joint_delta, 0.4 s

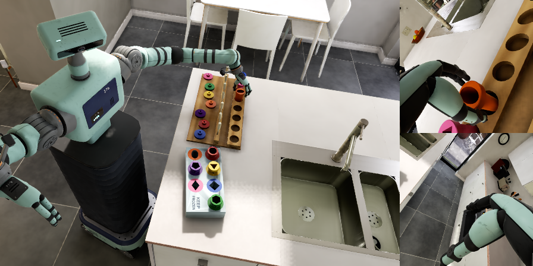R joints -18 106 70 92 148 -127 60, 313 -464 503, 0 0 -100, 100 0 0, 81, tips 13 -10 103, 18 89 104, 3 90 105. L joints 15 65 6 65 98 -74 -9, 457 612 81, 0 0 -100, -100 10 0, 60, tips 12 -3 105, 20 -75 105, 5 -75 105. Torso joints 355. Base. Camera 728 -578 1160, -24 59 -77, 89 46 8

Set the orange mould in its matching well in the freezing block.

L497501500506499501504501t500500500i500500500m500501500 B500500500
